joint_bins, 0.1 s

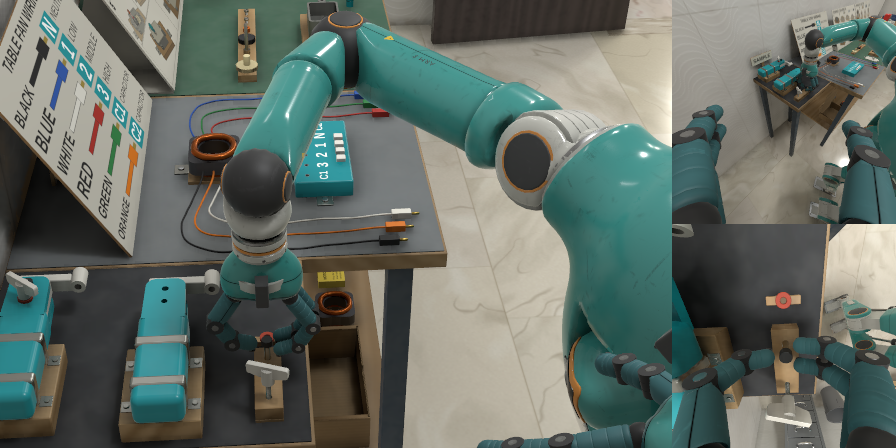R joints 46 93 -20 128 -88 88 73, 378 -338 39, 0 1 -100, -92 39 0, 18, tips 0 -18 130, 12 17 131, -12 17 131. L joints 71 55 21 144 -74 89 -69, 330 107 328, 32 -83 -46, -94 -34 -5, 126, tips 0 75 145, 12 -74 147, -12 -74 147. Torso joints 403. Base. Camera 726 516 907, -37 -71 -60, -89 46 0

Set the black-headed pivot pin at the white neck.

128 128 128 128 128 128 128 18 128 128 128 128 128 128 128 128 128 128 128 128 128 128 128 128 255 128 128 128 128 128 128 128 128 128 128 128 128 128
